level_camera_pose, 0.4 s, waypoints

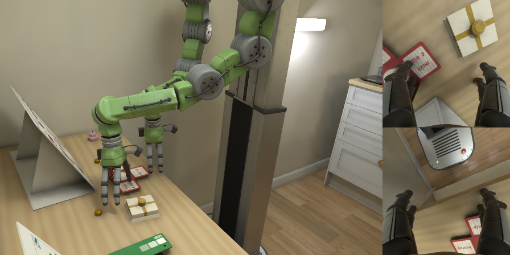R -107 601 1090, 3 99 14, 17 14 -98, 126, tips 18 -74 147, 18 74 147, -18 74 146, -18 -74 147. L -196 591 853, 11 99 -11, -6 -10 -99, 126, tips 18 74 147, 18 -74 147, -18 -73 147, -18 74 147. Base. Camera 625, 2 39 92, 100 -6 0
R473650522503599514517514402126t500500500i500500500m500500500r500500500 L451648463511599489494490401126t500500500i500500500m500500500r500500500 B500500500

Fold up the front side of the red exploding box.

R472648521503599515517514402126m500498501 L451649464512598487494488401126m500498500r500501499
